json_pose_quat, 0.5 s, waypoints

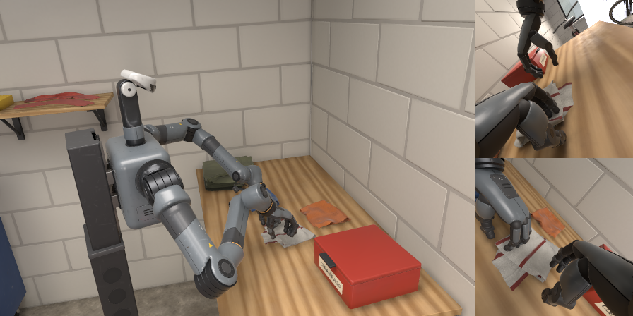R 482 -183 68, 1 0 -100, 100 3 1, 44, tips 17 17 123, 26 77 124, 6 77 124, -15 77 121. L 507 -42 20, 0 -12 -99, -14 98 -12, 34, tips 17 -17 124, 25 -67 125, 6 -69 124, -14 -68 121. Base. Camera -121 -1192 844, 38 85 -37, 90 -43 -6
{"right": {"position": [0.482, -0.183, 0.068], "rotation": [0.002, 0.696, 0.718, 0.002], "gripper": 0.044, "thumb": [0.017, 0.017, 0.123], "index": [0.026, 0.077, 0.124], "middle": [0.006, 0.077, 0.124], "ring": [-0.015, 0.077, 0.121]}, "left": {"position": [0.507, -0.042, 0.020], "rotation": [0.003, 0.069, -0.996, 0.061], "gripper": 0.034, "thumb": [0.017, -0.017, 0.124], "index": [0.025, -0.067, 0.125], "middle": [0.006, -0.069, 0.124], "ring": [-0.014, -0.068, 0.121]}, "base": [0.000, 0.000, 0.000]}

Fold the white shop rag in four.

{"right": {"position": [0.483, -0.184, 0.068], "rotation": [0.001, 0.696, 0.718, 0.002], "thumb": [0.017, 0.017, 0.124], "index": [0.026, 0.076, 0.125]}, "left": {"position": [0.508, -0.050, 0.016], "rotation": [0.007, 0.065, -0.996, 0.060], "gripper": 0.015, "thumb": [0.017, -0.027, 0.124], "index": [0.024, -0.055, 0.125], "middle": [0.006, -0.059, 0.125], "ring": [-0.014, -0.058, 0.121]}}
